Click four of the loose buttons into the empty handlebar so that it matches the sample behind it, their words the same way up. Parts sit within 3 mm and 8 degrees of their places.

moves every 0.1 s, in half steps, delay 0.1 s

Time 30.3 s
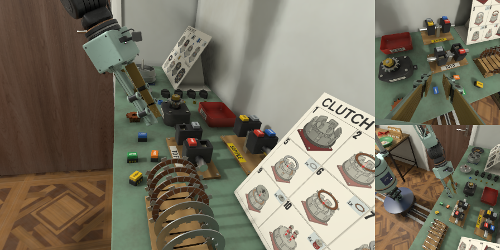C528 R481576407553585496489502401037e387400386

R466522499498466510500
R474520501498472506500
R482518500498482504500
R492512500500490504500
hold
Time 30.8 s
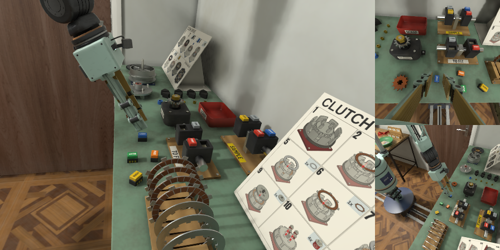C528 R472582408547588507516500401037e388400381

R500502500
R500500500500500500500
hold
R502500500
hold
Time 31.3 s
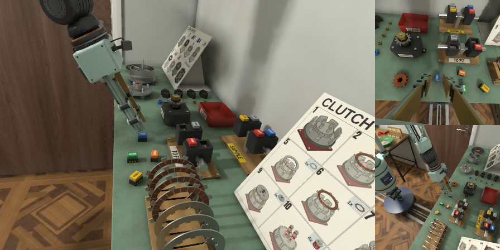C528 R472582407546588508518500402037e389400381

hold
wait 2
R506512502
R512524502
R516530502
R514524502
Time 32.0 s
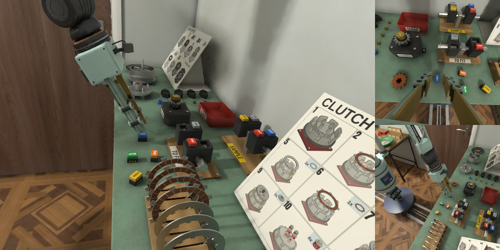C528 R473585408546588508518500402037e391402381

R508518502
R506512502
hold
hold
hold
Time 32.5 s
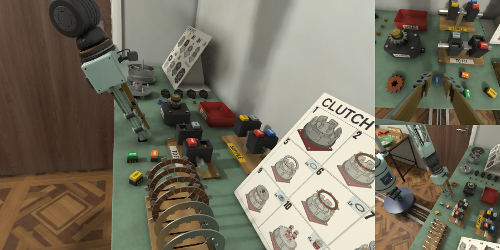C528 R476589408546588508518500402037e394406382

R500500500500500500463
hold
hold
hold
hold
hold
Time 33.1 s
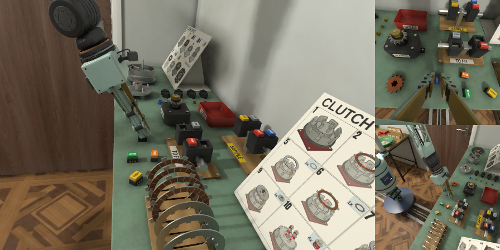C528 R476589408546588508518500402018e394406382

hold
hold
R500486500
R500470500
R506454496502506498500
R516448490502514496500
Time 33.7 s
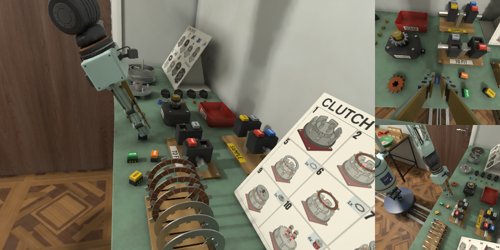C528 R476586408546588508518500402017e393404382

R526452485502524496500
R534456481504530494500
R539464479504534494500
R541468477502536492500
R541472477500538492500
